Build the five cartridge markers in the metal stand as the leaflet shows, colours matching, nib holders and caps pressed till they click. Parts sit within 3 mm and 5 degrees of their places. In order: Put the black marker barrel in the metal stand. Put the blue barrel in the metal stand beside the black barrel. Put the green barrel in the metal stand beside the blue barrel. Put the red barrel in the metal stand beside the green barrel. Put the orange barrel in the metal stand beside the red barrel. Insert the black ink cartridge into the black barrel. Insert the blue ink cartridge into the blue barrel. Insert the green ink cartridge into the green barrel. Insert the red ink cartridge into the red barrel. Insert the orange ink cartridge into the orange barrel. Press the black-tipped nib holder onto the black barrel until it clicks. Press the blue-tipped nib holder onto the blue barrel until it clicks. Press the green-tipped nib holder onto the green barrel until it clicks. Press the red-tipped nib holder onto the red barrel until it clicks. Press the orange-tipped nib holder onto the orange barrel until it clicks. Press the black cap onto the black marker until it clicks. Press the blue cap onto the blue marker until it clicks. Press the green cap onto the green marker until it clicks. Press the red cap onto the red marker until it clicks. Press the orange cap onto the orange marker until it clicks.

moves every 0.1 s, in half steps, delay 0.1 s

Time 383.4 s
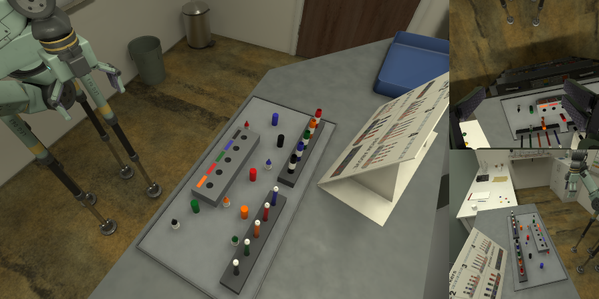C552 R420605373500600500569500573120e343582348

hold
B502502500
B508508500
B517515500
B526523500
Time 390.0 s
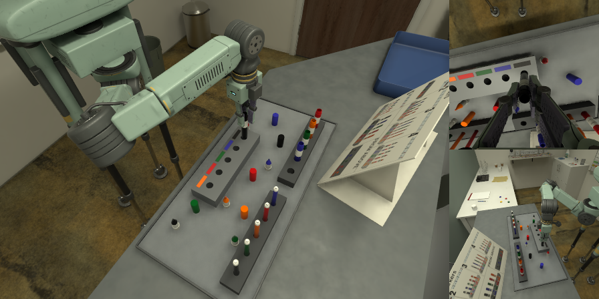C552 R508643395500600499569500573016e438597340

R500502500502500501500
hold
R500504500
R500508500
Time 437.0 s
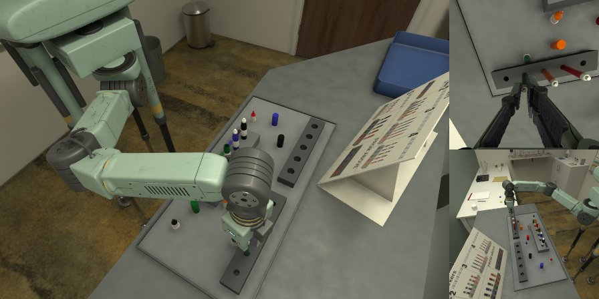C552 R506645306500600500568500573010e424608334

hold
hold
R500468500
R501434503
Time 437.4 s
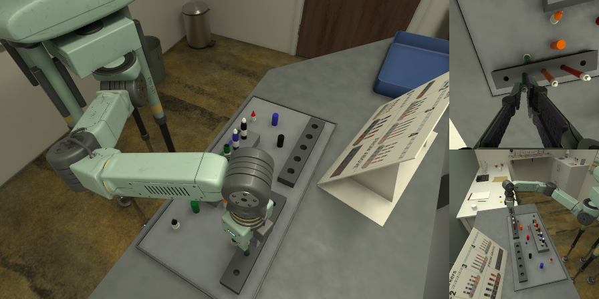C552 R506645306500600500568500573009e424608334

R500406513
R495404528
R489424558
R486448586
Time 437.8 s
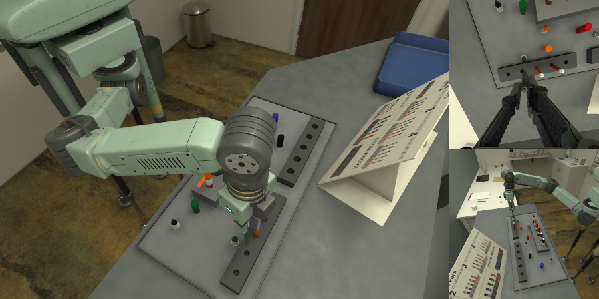C552 R505626310500600500568500573009e426600337

R483472600
R483484606
R482490610
R482490610
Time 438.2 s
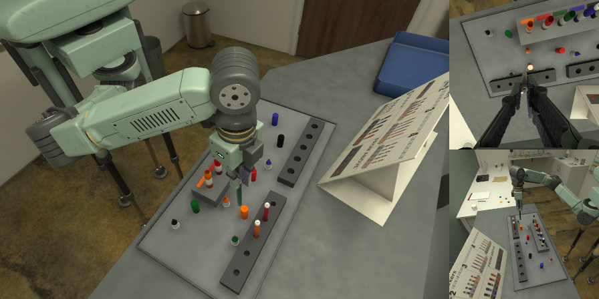C552 R502620332500600499568501573009e420595338

R481490612e480478510
R482490610
R483490613
R483492608
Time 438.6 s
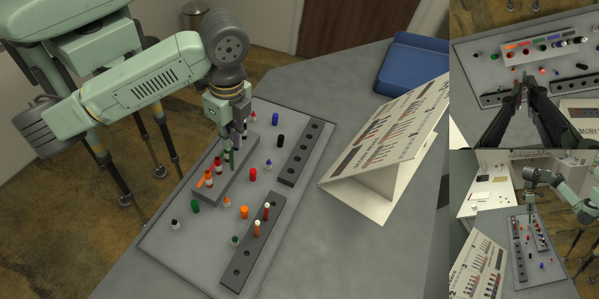C552 R498618355500600499568501573009e415590341

R486500592
R489506570
R493508540
R497504514
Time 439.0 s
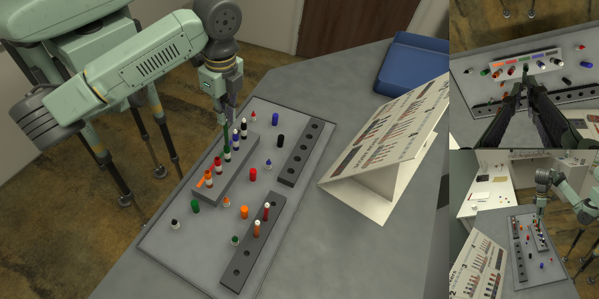C552 R495618373500600499568501573009e416587342

hold
hold
R501502498
R501508498
R500518500e492502499
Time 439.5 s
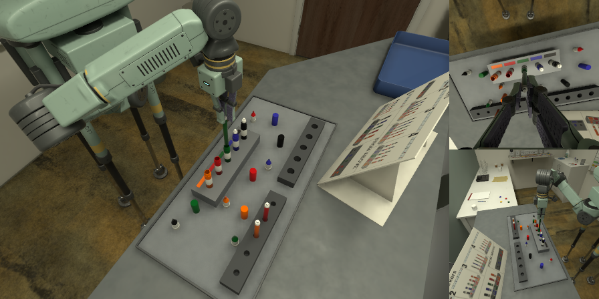C552 R495618373500600500568500573009e416587342

R500530500
R500548500
R500564500
R500572500
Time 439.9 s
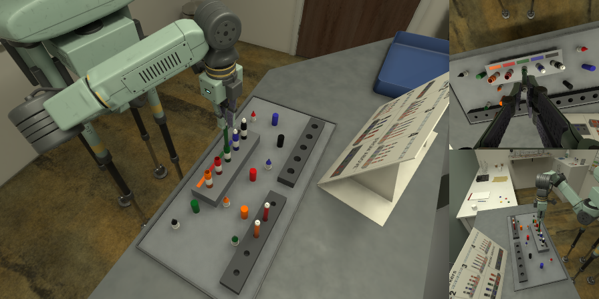C552 R495625373500600500568500573009e415589341

R498572499
R500560500
R500544500e494514494
R500524500
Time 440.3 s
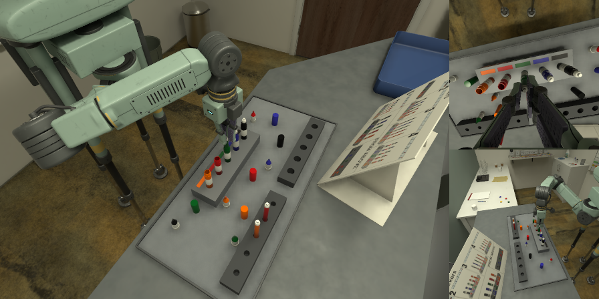C552 R495639373500600500568500573009e414596338

R500510500501500498516
R500504500
R500504500
hold
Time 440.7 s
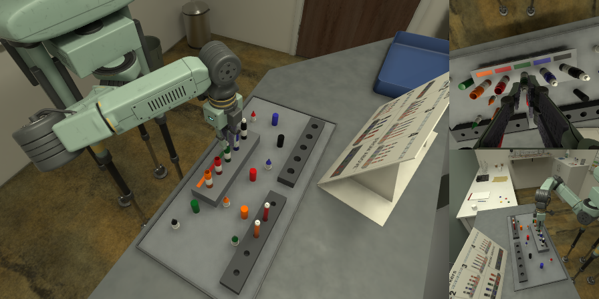C552 R495643373500600500568500573015e413597338

hold
hold
hold
hold
R503474491
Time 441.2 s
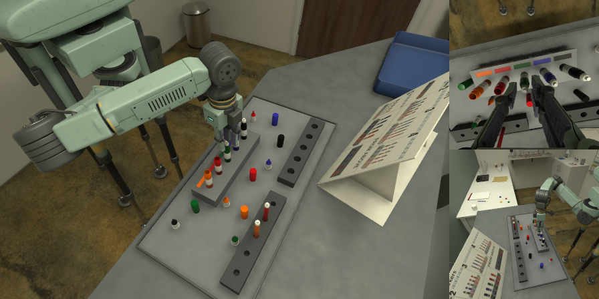C552 R495643373500600500568500573025e413597338

R511450479
R525450451
R537464426
R544486412
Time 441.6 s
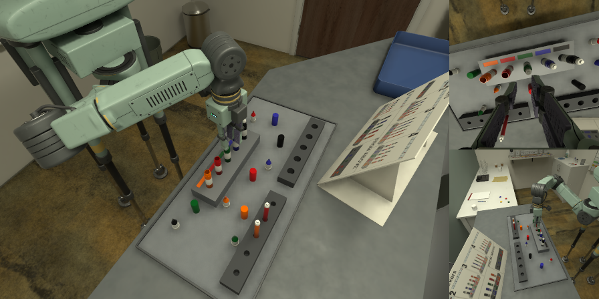C552 R498634366500600501568499573025e414595338

R548500408
R549510405e535510497
R548516406
R547518410
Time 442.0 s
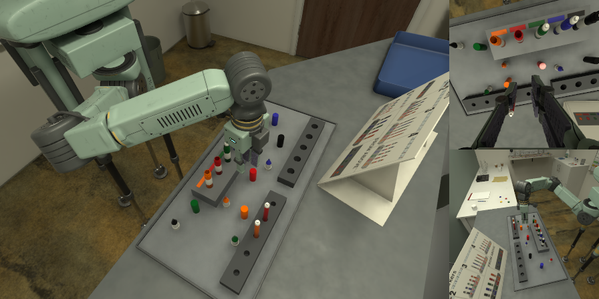C552 R509634346500600501568499573025e421597337

R546520412
R537524426
R527524446
R515516469
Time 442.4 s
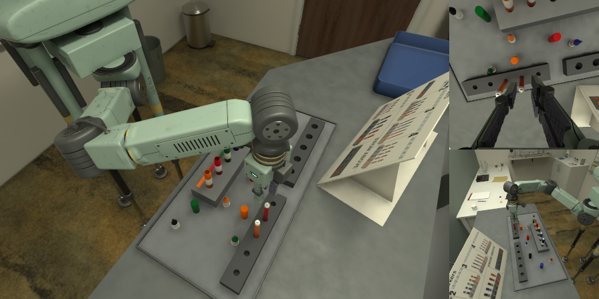C552 R517639330500600501568499573025e430601337

hold
hold
hold
R502512501
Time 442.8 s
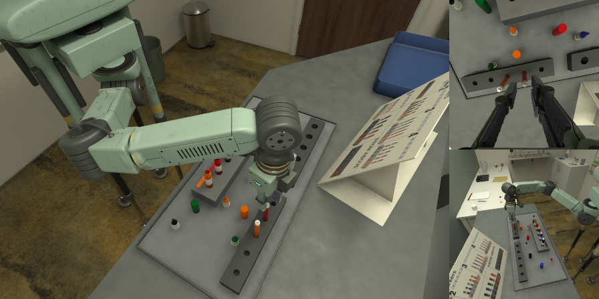C552 R518640327500600501568499573025e432602337

R502524501
R500526500
R500520500499502502475
R500512500
